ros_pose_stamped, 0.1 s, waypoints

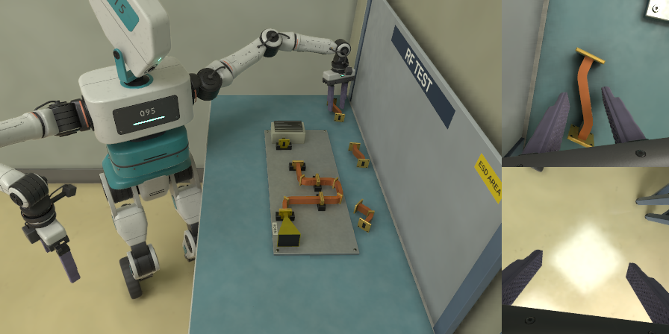R 457 -348 116, 1 -2 -100, 94 33 1, 124. L 78 816 35, 13 -1 -99, -9 -100 0, 48. Base. Camera 1235 -201 1019, -66 34 -67, 45 89 1
right_pose: {position: {x: 0.4568, y: -0.3478, z: 0.1162}, orientation: {x: 0.580, y: 0.814, z: -0.005, w: 0.012}}
right_gripper: {position: 0.1236}
left_pose: {position: {x: 0.0779, y: 0.8165, z: 0.0352}, orientation: {x: 0.997, y: -0.044, z: 0.067, w: 0.004}}
left_gripper: {position: 0.0483}
base: {forward: 0.0000, left: 0.0000, turn_left: 0.000}

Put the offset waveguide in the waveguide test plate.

right_pose: {position: {x: 0.4563, y: -0.3488, z: 0.1164}, orientation: {x: 0.580, y: 0.815, z: -0.006, w: 0.013}}
left_pose: {position: {x: 0.0779, y: 0.8165, z: 0.0231}, orientation: {x: 0.997, y: -0.048, z: 0.067, w: 0.003}}
